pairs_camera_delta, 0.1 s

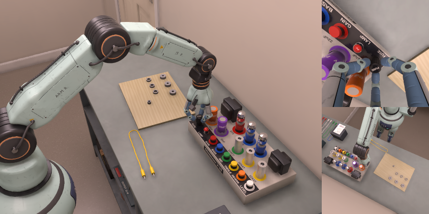R 145 37 1261, 4 76 64, -60 -50 63, 27, tips 0 -21 146, 19 10 146, -18 11 146. Base. Camera 951, -4 -75 -66

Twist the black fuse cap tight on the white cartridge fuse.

position x=+1 y=+0 z=+0 rotation rx=-1.0 ry=-18.0 rz=-15.7 grip=+1 thumb thumb_x=+0 thumb_y=+1 thumb_z=+1 index index_x=-2 index_y=+0 index_z=+0 middle middle_x=+1 middle_y=-1 middle_z=+1
